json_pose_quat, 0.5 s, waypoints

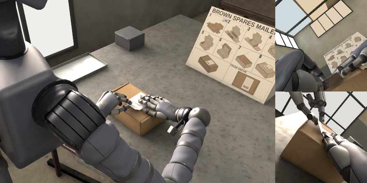R 482 -101 734, -1 43 -90, 2 90 43, 30, tips 54 104 74, 27 144 96, 5 155 100, -18 147 95, -40 123 85. L 415 -22 815, 88 -4 -47, -47 2 -88, 0, tips 15 -37 125, 17 -51 125, 6 -45 63, -10 -43 56, -22 -41 51. Base. Camera -195 -682 1565, 56 56 -61, 72 -70 1
{"right": {"position": [0.482, -0.101, 0.734], "rotation": [0.008, -0.010, -0.975, -0.221], "gripper": 0.030, "thumb": [0.054, 0.104, 0.074], "index": [0.027, 0.144, 0.096], "middle": [0.005, 0.155, 0.100], "ring": [-0.018, 0.147, 0.095], "little": [-0.040, 0.123, 0.085]}, "left": {"position": [0.415, -0.022, 0.815], "rotation": [0.355, -0.591, 0.621, -0.373], "gripper": 0.000, "thumb": [0.015, -0.037, 0.125], "index": [0.017, -0.051, 0.125], "middle": [0.006, -0.045, 0.063], "ring": [-0.010, -0.043, 0.056], "little": [-0.022, -0.041, 0.051]}, "base": [0.000, 0.000, 0.000]}

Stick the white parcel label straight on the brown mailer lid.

{"right": {"position": [0.481, -0.102, 0.729], "rotation": [0.012, -0.010, -0.978, -0.208], "gripper": 0.026, "thumb": [0.056, 0.104, 0.074], "index": [0.027, 0.142, 0.098], "middle": [0.005, 0.149, 0.107], "ring": [-0.019, 0.142, 0.102], "little": [-0.040, 0.122, 0.086]}, "left": {"position": [0.414, -0.022, 0.820], "gripper": 0.027, "thumb": [0.015, -0.014, 0.123], "index": [0.015, -0.071, 0.125], "middle": [0.006, -0.043, 0.072], "ring": [-0.010, -0.041, 0.063], "little": [-0.022, -0.040, 0.056]}}
